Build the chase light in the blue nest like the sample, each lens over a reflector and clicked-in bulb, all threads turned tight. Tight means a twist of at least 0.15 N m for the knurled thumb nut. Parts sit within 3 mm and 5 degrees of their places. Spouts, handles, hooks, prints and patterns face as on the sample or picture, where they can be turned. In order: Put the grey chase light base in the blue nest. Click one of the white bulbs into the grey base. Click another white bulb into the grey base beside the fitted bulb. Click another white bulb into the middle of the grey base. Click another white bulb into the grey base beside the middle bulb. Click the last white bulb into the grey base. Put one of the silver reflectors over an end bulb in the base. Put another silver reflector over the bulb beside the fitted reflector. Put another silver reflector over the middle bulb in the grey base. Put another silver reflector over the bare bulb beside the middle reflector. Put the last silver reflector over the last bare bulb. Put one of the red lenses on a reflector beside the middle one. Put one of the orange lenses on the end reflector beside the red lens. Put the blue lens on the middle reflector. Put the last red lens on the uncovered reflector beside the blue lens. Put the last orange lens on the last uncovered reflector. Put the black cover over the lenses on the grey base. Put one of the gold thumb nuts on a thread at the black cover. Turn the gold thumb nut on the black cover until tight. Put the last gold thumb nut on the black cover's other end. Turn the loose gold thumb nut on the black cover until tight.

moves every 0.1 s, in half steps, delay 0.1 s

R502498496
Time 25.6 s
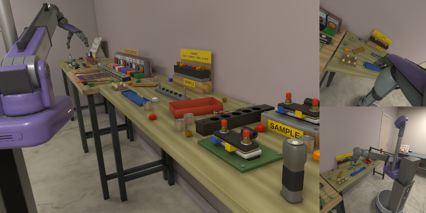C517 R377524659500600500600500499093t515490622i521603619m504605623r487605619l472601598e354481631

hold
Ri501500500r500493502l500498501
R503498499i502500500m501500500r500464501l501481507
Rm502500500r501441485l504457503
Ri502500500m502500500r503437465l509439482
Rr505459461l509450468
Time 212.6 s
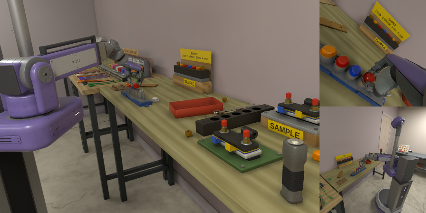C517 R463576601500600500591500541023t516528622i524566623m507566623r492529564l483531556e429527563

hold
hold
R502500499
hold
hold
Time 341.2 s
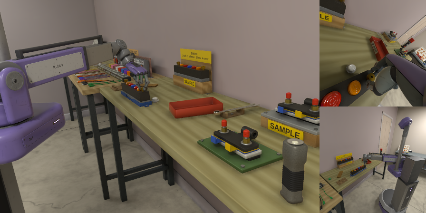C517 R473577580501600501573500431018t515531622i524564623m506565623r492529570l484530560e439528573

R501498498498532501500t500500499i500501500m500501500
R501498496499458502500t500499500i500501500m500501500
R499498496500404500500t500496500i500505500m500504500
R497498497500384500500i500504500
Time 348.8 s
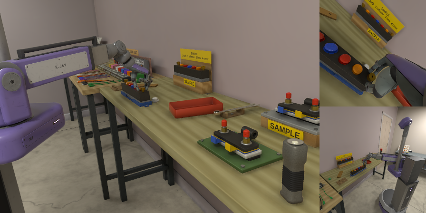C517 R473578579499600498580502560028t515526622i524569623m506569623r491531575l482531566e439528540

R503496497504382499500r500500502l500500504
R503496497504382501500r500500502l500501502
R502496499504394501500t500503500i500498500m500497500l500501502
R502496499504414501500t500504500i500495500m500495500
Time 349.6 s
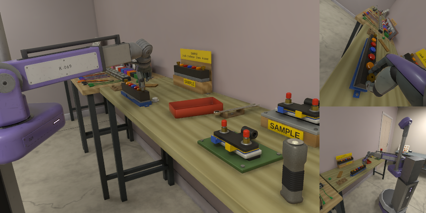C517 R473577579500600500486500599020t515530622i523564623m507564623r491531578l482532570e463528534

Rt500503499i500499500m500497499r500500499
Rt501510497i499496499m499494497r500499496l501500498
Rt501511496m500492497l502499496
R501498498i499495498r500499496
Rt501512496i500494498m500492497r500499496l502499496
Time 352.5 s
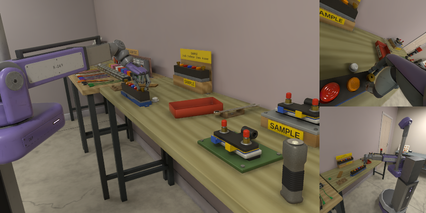C517 R473578580500600499598500481030t515525622i524569624m506570623r492529569l483530561e434528556

R499498496502380499500r500501503l500501507
R501498496502382499500r499501503
R501496496504382501500r499501503l500502505
R501496496504382501500r500501503l500501502
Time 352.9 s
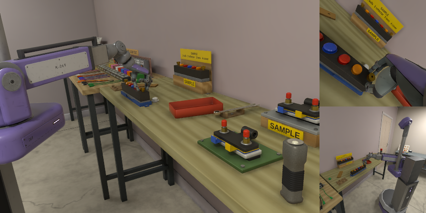C517 R473578579499600498573502568029t515526622i524570623m506570623r491531575l482531568e441528538

R502494499504382499500r500501503l500501502
R502496499504386499500t500501501i500497500m500497500l500501502
R502494499504404501500t500504501i500493500m500494500
R502496499504428501500t500505500
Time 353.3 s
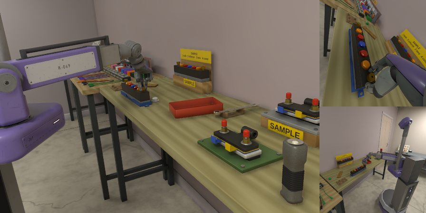C517 R473578579501600499512501599028t515526622i524568623m506569623r491532578l481532570e458528533

R501496498504458501500t500506499i499494499m500494499l501500501
R501496498502484501500i499498500m500498500
Rt501505498i499496499m500497499r500499499l501500500
Rt501510497i499493499m500495498r500499496l501499497
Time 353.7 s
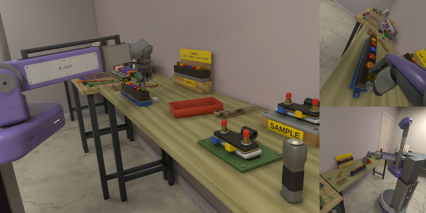C517 R473578579500600500486500599019t515530622i524565623m506564623r491532578l482532571e463528534

R499498498500508500500t502515495i499490498m500492497l502499496
R499498498500546500500r500499496
R499498498500588500500t501512496r500499496l502500496
R499498498500610500500t502513495r500499496l501499496
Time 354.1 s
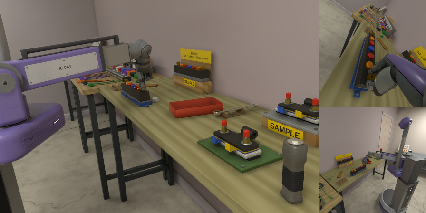C517 R473578579500600500507500600016t514532621i524563623m506563623r492531575l483531567e455528533

R499498498501616498500t503515495i498490498m499492497r500499496l501499496
R498498499501618498500t503517494i498489497m499491496r500499496l501499496
R498498499501618498500r500499496l501500496
R498498499499616498500r500499496
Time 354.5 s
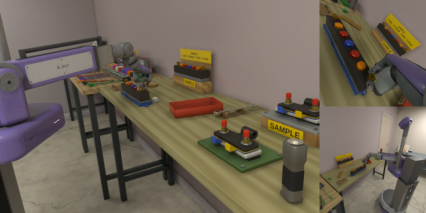C517 R473578579499600500578501562015t514532621i524563623m506562622r492529570l483530561e438528540

R500498500499616498500m500492497r500499496
R500496500499618498500r500500496l500501498
R500496500499618498500t503513496i498492498m500494498r500500497
R500498500498618499500t501504499i499498500m500498500r500501500l500500501
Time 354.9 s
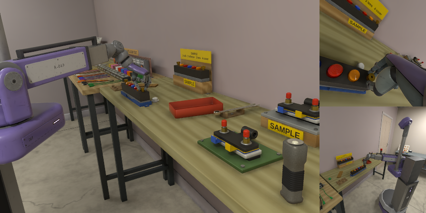C517 R473578579499600501599501484015t514532622i524563623m506562622r492529567l483531558e434528560

R500498500498612499500t500500499i500501500m499500500r500500502l500500501
R502496499498596499500t500499500m500501500
R501498498498566499500i500501500l500500501
R501498498498496501500t501500500i500501500m500501499
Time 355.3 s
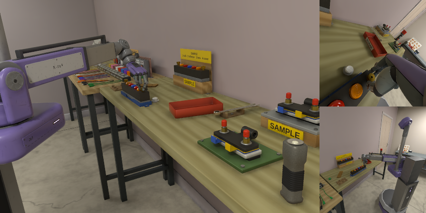C517 R473578580500600501564500423019t513530622i524564623m506564623r492529568l483531559e442528576

R501498498498428501500t501498500i500503500m500503500
R499498498500392500500t501496500i500504500m500505500
R497498497500384500500m500504500
R499498498501384498500t501498500r500500503l500500504
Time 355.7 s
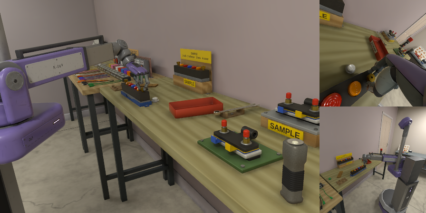C517 R473578580499600500593500462025t514527622i524567623m506567623r492529568l483530559e434528561

R499498498502384499500i500502500m500501500r499502505l500500506
R499498496502382501500r499502505l500500505
R501498496502382501500r499502505
R501498496504384501500r500501503l500500504
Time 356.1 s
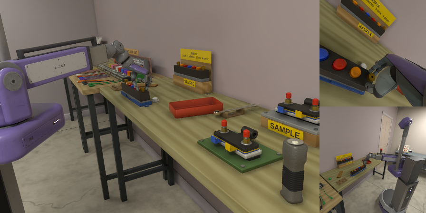C517 R473578579500600498590501543028t515526622i524569623m506569623r491530573l483530564e437528541

R501496498504384501500m501501500r500501503
R502496499504384501500r500500503l499502506
R502496499504388501500t500502500i500497500m500499500r500500502
R502496499504406501500t500505500i500494500m500495500
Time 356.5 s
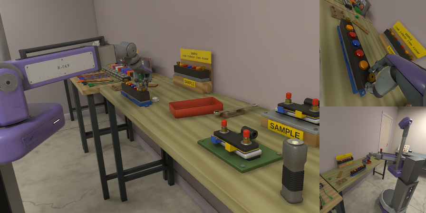C517 R473578579500600499529501596029t515526622i524569623m507570623r491531578l482531569e454528533

R502496499502428501500i500494500
R501496498501458502500t500504500i500494499m500495500
Rt500504500i499498500m500495500
R499498498t500504500
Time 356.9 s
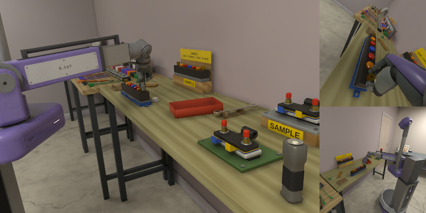C517 R473578579500600500486500599019t515530622i524565623m506564623r491531578l482532570e463528534

R499498498500500500500t501505498i499495499m500498499r500500499l501500500
R499498498500508500500t501510496i499492498m500496497r500499496l501499496
R499500498500546500500t501511496i499491498m500494497l502499496
R499500498500588500500t501511496i499491498r500499496
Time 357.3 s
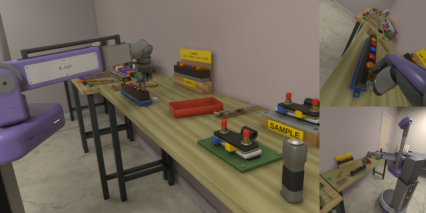C517 R473578579500600500492500600017t515532621i524564623m506563622r491531577l482532568e460528533

R499498498500610500500t502513496i499491498m499493498r500499496l502500496
R498498499501614498500t503514495i498490498m499492497r500499496l502500496
R498498499501616498500t503516494i498489497m499491496r500499496
R498498499501616498500m500492497r500499496l501499496
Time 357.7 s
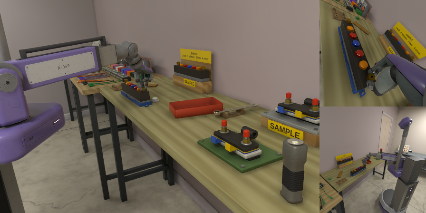C517 R473578579499600500563501578016t514533621i524564623m506563622r492530573l484531563e442528537

R500498500499618498500r500499496l500499496
R500498500499616498500r500499496
R500498500499618498500t504516494r500499496l500500498
R500498500498618499500t503512496i498492498m500494498
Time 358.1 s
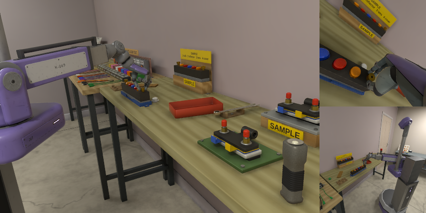C517 R473578579499600501600501505015t514532621i524563623m506562622r492528569l484530559e433528554

R502498501498616499500t501504499i499497500m500498500r500501500l500500501
R502496501498614499500t499500500i500501500m500501500r500501502
R500496500498596499500t500500499
R501498498498564501500t501500500i500501500m500501500r500500501
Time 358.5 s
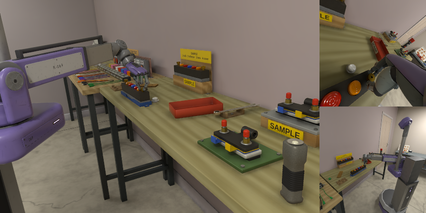C517 R473578580500600501573500432018t513531622i524564623m507564623r492529569l483530559e440528574

R501498498498496501500t501500500i500501500m500501500
R501498498498428501500t501498500i500503500m500503500
R499498498500392500500t502496500i500504500m500504500
R499498498500384500500m500503499
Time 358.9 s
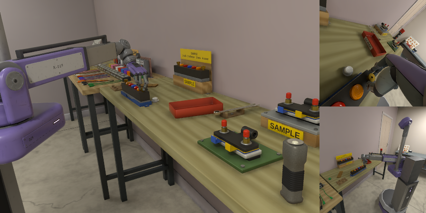C517 R473578580500600500583500444022t513529622i524566623m507566623r492529570l483530560e436528567

R499498498500384500500m500502500r500501503l500500502
R499498496502382501500i500501500r499502504
R499498496502382499500m500501501r499502505l499501507
R499498496502382499500m500501500r499501505l499501507
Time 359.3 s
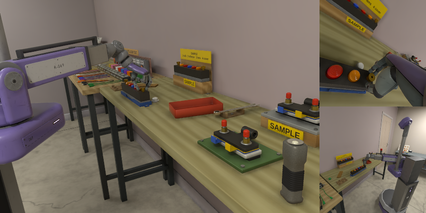C517 R473578579499600499597501523027t514526622i524569623m507569623r492530573l483530561e435528545

R501498498502384501500i499501500r500501504l499502507
R502496499504386501500l500502505
R502496499504384501500l500501502
R503496497504386501500t501501500i500497500m500499500r500500501l500501502
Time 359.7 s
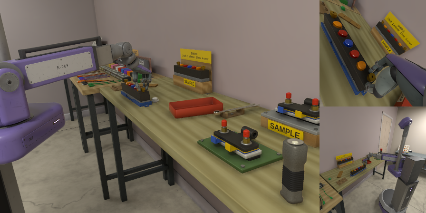C517 R473578579500600499549501587028t514526622i523569623m507569623r491531578l482532569e449528534

R502496499504404501500t501504500i500494499m500496500
R502496499501428502500i500493499
R501498498501458502500t500504500i500494499m500496500l500500501
Rt500503500i500501500m500496500
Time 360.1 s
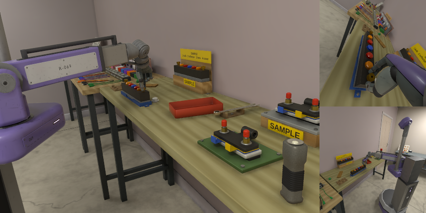C517 R474578579501600500489500599021t515529622i524565623m507566623r491531579l482532570e463528534

R499498498t500503500m500496500
Rt500503500m500501500
R499498498500508500500t500501500i500499500m500499499r500500499
R499498498500546500500t500505498i500497499m500496498r500499497l501500499
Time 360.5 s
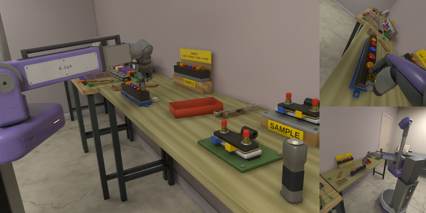C517 R473578579500600500486500599020t515531622i524567623m507565623r491531579l482532570e463528534

R498498499500588500500t501508497i499495499m499493498r500499496l501499496
R496498499500610500500m499494498r500499496l502499496
R498498499500616500500t502508497r500499496l502499496
R498498499501616498500t502510497i499494499m500494498r500499496l502500496
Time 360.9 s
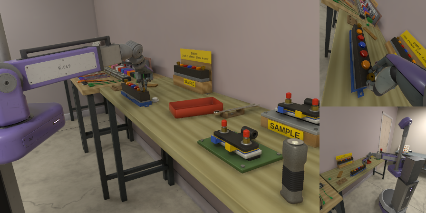C517 R473578579499600500546501589017t515533621i523565623m506564622r491530575l483531566e446528534

R498498499499616498500t502511496i499493499m500493498r500499496l501499496
R500498500499616498500t502513495i499492498r500499496l501499496
R500496500499616498500t502514495i499491498m500492497r500499496l500499496
R500496500499618498500t502515495i499492498r500499496
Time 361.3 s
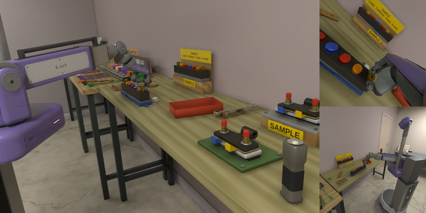C517 R473578579499600500597501526016t515533621i523565623m506562622r492529571l484530561e434528549

R500498500499616498500t501512496i499494499m500494498
R502498501499616498500t500504499i500498500m500498500r500500501l500500501
R502496501498614499500t500500499i500501500m500501500r500501502l500500502
R502496501498596499500t501500500
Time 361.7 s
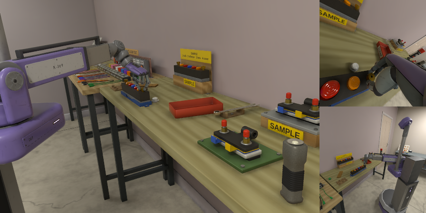C517 R473578580500600501579500438018t514531621i524565623m506563623r492529570l484530560e438528570

R501498498498566501500t501500500i500502500m500501500
R501498498498496501500t501500500i500502500m500501500
R501498498499428502500t502498500i500504500m500503500
R499498496500392500500i500502500
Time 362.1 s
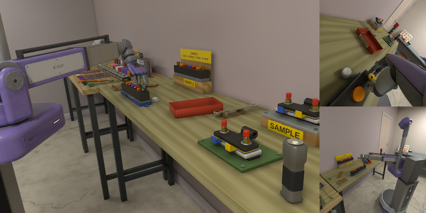C517 R473578580500600500570500429021t514530622i523567623m506564623r492529571l483530561e438528572

R499498498500386500500t501498500i499500500
R499498498501386498500t500498500i500499500m500502500r500500502l500500503
R499498498502384499500m500502500r500501503
R499498496502384501500t500498500i501501500
